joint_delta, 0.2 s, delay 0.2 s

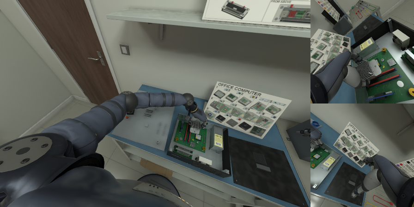R joints 83 101 -73 129 -101 64 -148, 410 -410 374, 0 0 -100, 100 0 0, 96, tips 15 -12 123, 21 106 124, 4 106 125, -13 107 122, -28 104 102. L joints 64 10 -85 68 85 -48 -33, 532 -97 120, 0 0 -100, -11 99 0, 53, tips 16 -12 124, 24 -80 126, 6 -80 125, -10 -43 56, -22 -42 51. Torso joints 820. Base. Camera 122 28 728, 60 24 -76, 37 -93 0

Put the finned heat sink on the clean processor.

R500500501501500501501500 L453413494396514517404485t501480497i499511498m500509498r500500500l501500500 B500500500
